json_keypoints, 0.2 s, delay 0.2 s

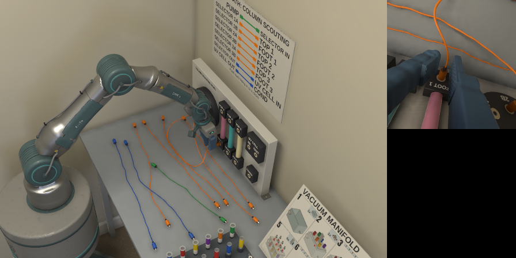R 680 -125 87, 21 -3 -98, 12 99 0, 19. Base. Camera -201 -1169 1451, 44 58 -69, 79 -61 0
{"arm": {"points": [654.7, -122.0, 204.0, 677.5, -144.6, 86.7, 682.2, -106.1, 86.6]}, "base": [0.0, 0.0, 0.000]}

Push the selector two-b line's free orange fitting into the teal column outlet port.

{"arm": {"points": [590.7, -157.5, 253.5, 611.1, -185.1, 135.9, 621.5, -136.4, 136.8]}}
